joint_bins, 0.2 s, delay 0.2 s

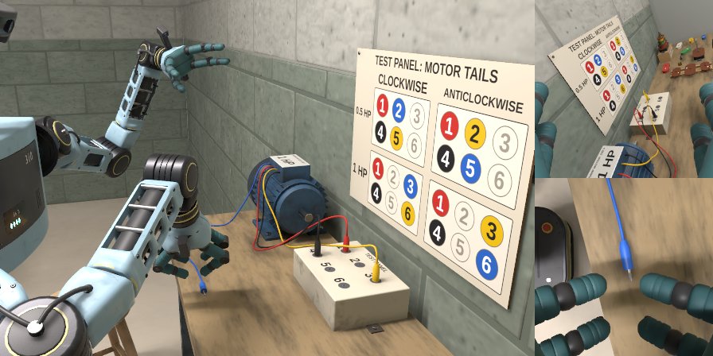R joints 63 33 -56 116 -103 94 -109, 426 -35 878, 10 34 -94, 99 2 11, 20, tips 19 -18 109, 19 18 109, -19 18 109, -19 -18 109. L joints 24 60 35 113 -61 75 -132, 419 312 1211, 61 -79 -7, -73 -53 -42, 112, tips 19 66 131, 19 -66 131, -19 -66 131, -19 66 131. Torso joints 569. Base. Camera 520 -834 1308, 4 95 -30, 100 -5 0

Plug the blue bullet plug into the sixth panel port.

145 105 104 100 132 134 122 46 128 128 128 128 128 128 128 128 128 128 128 128 129 129 127 128 128 128 128 255 128 128 128 128 128 128 128 128 128 128 128 128 127 128 128 128
